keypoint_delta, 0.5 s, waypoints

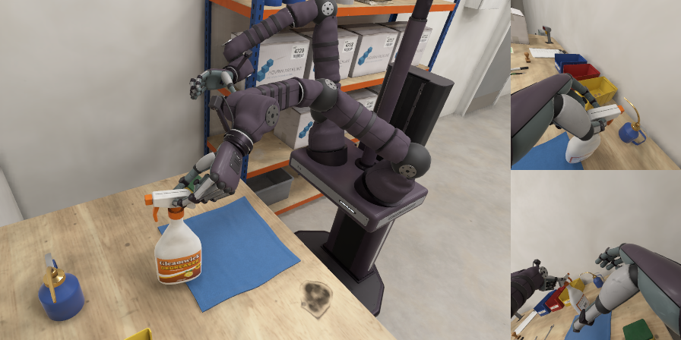R -69 417 942, 17 23 -96, -93 -28 -23, 114, tips 15 -24 137, 21 109 141, 4 109 141, -13 110 136, -28 111 118. L -113 448 509, -77 61 -19, -24 0 97, 6, tips 15 -28 139, 16 -60 140, 7 -37 66, -9 -36 58, -23 -35 52. Camera 737, 6 59 81, 100 -10 0

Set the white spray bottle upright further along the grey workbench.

R500500500500500500500500500 L450498606500500541488500550t507465485i504537480m500500500r500501500l500500500
